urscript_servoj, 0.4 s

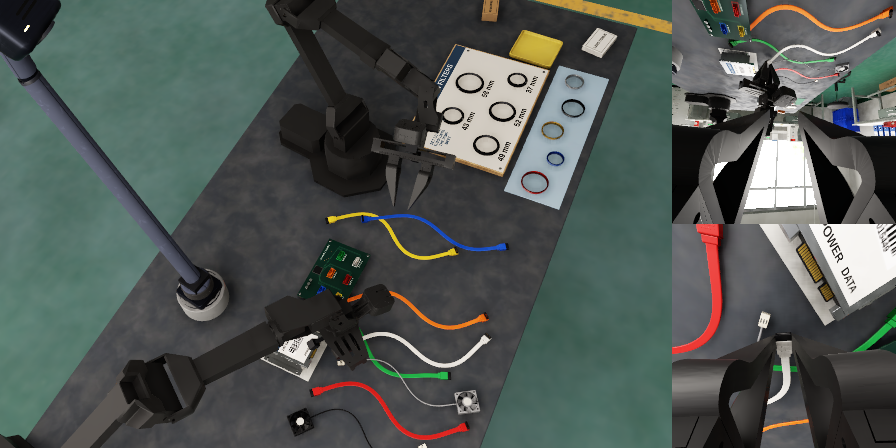R joints 65 54 42 0 80 1, 311 64 25, 3 6 -100, -90 44 0, 13. L joints 4 -30 133 57 66 -91, 299 295 231, 22 -79 -57, 97 26 2, 26. Camera 643 -285 1234, -35 40 -85, 82 57 -7
servoj([1.1316, 0.9387, 0.7294, -0.0023, 1.4022, 0.0156]) # right
rq_move(203) # right
servoj([0.0761, -0.5198, 2.3260, 1.0018, 1.1507, -1.5926]) # left
rq_move(155) # left

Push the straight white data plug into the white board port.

servoj([1.1314, 0.8409, 0.7803, -0.0008, 1.5436, 0.0170]) # right
rq_move(242) # right
